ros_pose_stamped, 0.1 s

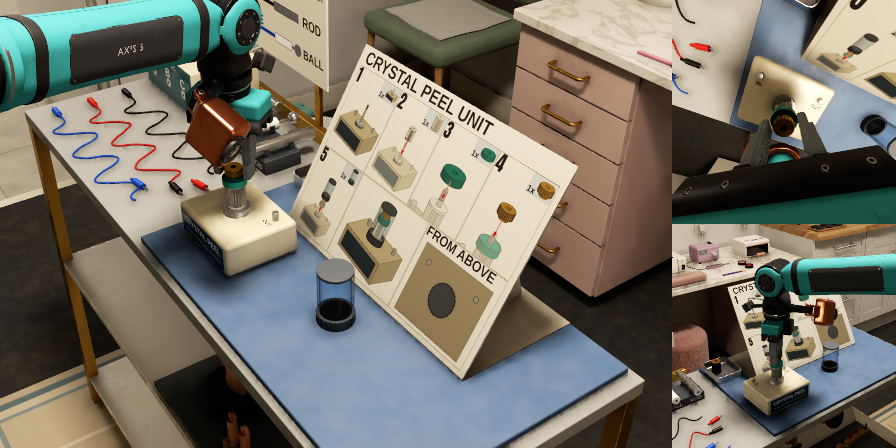R 621 25 146, 0 0 -100, 30 -95 0, 36. Camera -167 -750 820, 65 49 -58, 60 -80 0
pose: {position: {x: 0.6211, y: 0.0249, z: 0.1458}, orientation: {x: 0.989, y: 0.150, z: 0.000, w: 0.001}}
gripper: {position: 0.0357}

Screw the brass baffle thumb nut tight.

pose: {position: {x: 0.6205, y: 0.0250, z: 0.1462}, orientation: {x: 0.928, y: 0.372, z: 0.000, w: 0.001}}
